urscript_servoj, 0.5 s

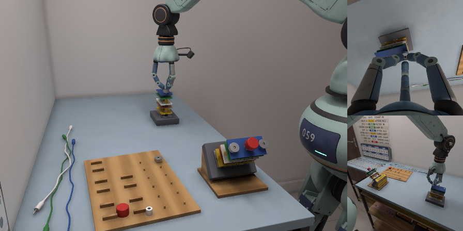R joints 45 47 77 4 53 -92, 425 -431 152, 0 0 -100, 71 70 0, 10, tips 0 -12 146, 11 6 146, -12 7 146. Torso joints 320. Base. Camera 708 654 405, -26 -91 -32, -96 28 0
servoj([0.7905, 0.8172, 1.3505, 0.0682, 0.9229, -1.6116])
rq_move(238)
set_thumb([0.000, -0.012, 0.146])
set_index([0.011, 0.006, 0.146])
set_middle([-0.012, 0.007, 0.146])
set_torso([0.320])
set_base([0.000, 0.000, 0.0000])

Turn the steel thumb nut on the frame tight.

servoj([0.7887, 0.8285, 1.3527, 0.0670, 0.9080, -1.3132])
rq_move(255)
set_thumb([0.000, -0.012, 0.147])
set_index([0.010, 0.006, 0.147])
set_middle([-0.010, 0.006, 0.147])
set_base([0.000, 0.000, 0.0001])
